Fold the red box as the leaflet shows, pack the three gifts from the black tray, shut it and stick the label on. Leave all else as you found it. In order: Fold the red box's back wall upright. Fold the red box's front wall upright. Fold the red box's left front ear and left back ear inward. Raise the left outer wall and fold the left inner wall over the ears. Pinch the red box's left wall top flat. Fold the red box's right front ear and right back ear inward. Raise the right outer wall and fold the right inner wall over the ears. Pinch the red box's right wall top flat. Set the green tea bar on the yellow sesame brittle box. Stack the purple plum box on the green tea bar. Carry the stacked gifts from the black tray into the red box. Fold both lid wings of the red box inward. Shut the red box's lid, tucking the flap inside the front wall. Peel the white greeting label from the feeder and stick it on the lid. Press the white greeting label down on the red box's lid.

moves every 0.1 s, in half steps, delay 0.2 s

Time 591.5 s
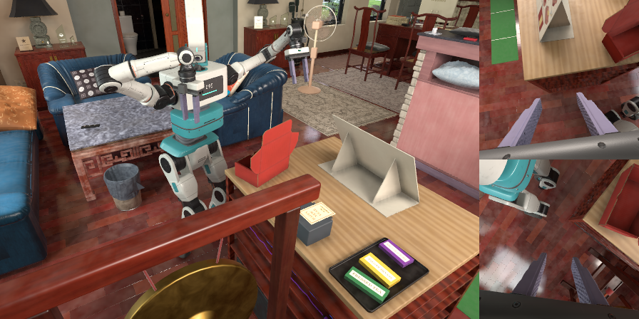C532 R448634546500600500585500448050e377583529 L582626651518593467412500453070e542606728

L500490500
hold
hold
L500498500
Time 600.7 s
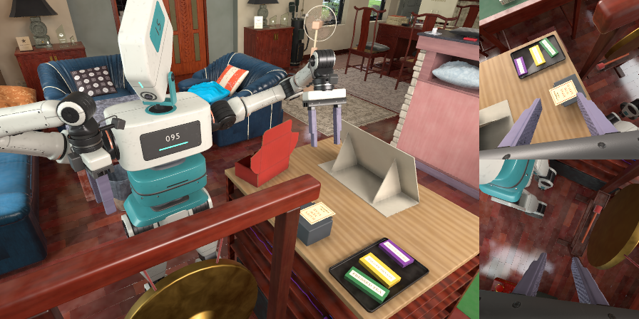C532 R413630400500600500567499426050e340579402 L571622464508592463402500479070e554603548

B539499461
R497500501 B527500473
B511500489
L500496510
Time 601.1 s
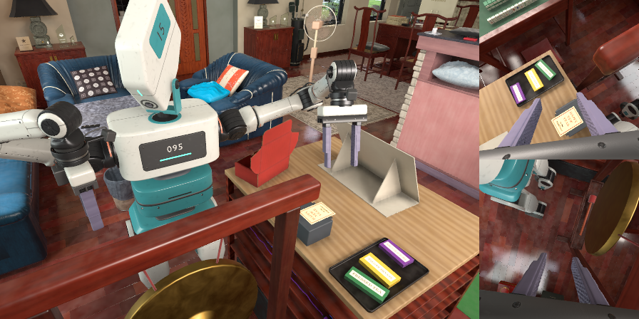C532 R411631386500600501558500419050e338579398 L575622432504593463401500490070e567602519

hold
hold
hold
hold
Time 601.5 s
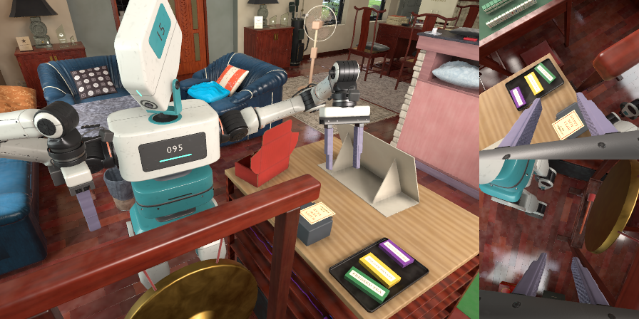C532 R410630387500600500558500419050e338579398 L575622433504593463401500490070e567603519

hold
L519540469503484502500
L537580435506468502500
L543594423508464503500
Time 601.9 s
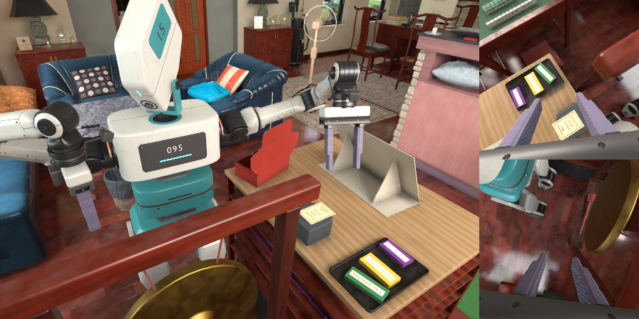C532 R410630387500600500558500419050e338579398 L576625430505593464401499485070e568602518

L543592425508464503500
L543592425506462502500e503472432
L543592425505462503500
L541590429505464503500
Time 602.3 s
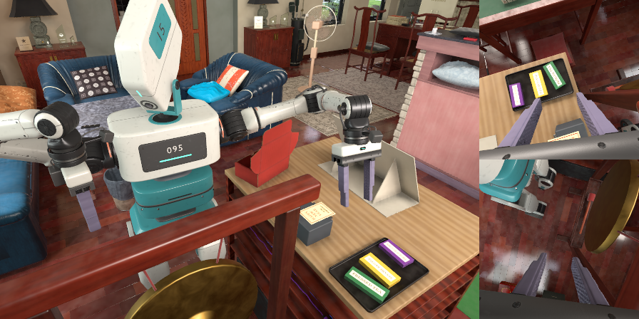C532 R411630387500600500558500419050e338579398 L587648411512596474411499455070e569597505

L539592432506466502500
L531592444504472501500
L522594457502480501500e500534442
L514594476500488500500
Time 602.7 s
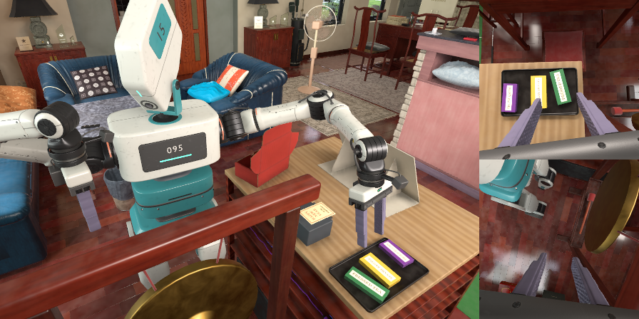C532 R411631386500600500558500419050e338579398 L594666399515597481422500437070e568597485

L508588488498494499500
L503554495
hold
L500500500
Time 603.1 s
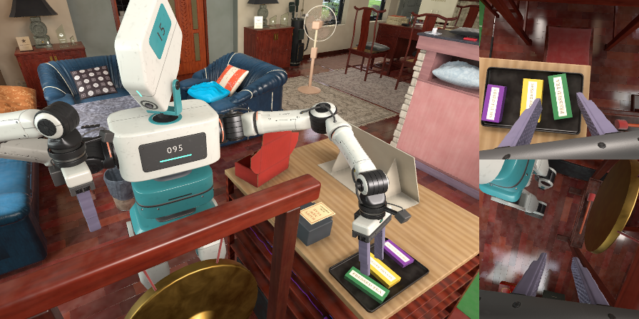C532 R411630386500600500558500419050e338579398 L596683395516597482426500432070e569604479

hold
L500506500500500500497
L498532499
L499560497
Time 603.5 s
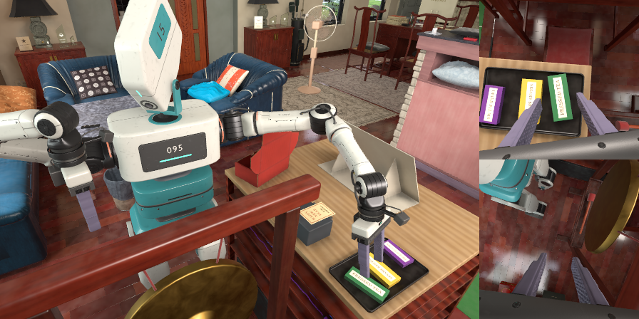C532 R411630387500600500558500419050e338579398 L596684395516597482426500432070e569604480

L501566498
L501560498500500500497
L499550497
L498540499
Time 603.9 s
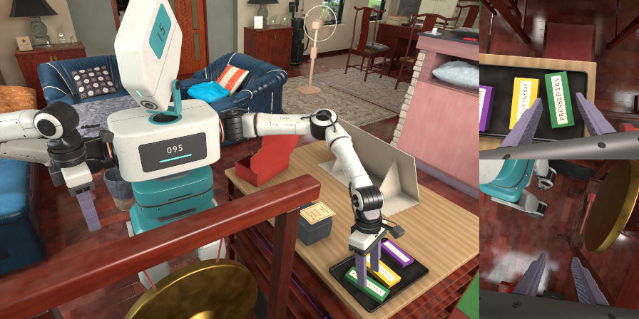C532 R411630387500600500558500419050e338579398 L596699395516597482426500432064e569609477

L500522500
hold
L500500500
L500500500500500500497
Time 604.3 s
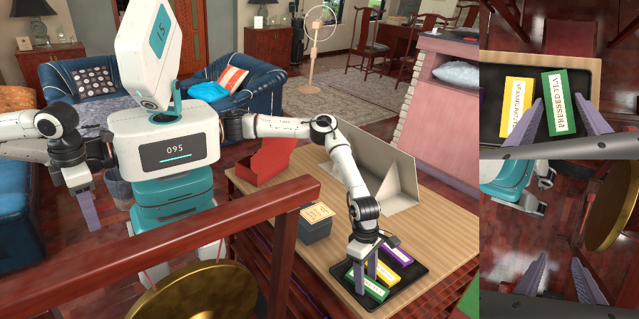C532 R410630387500600500558500419050e338579398 L596703395516597482426500432064e569612476

hold
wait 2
L500500500500500500497
hold
L500500500500500500497
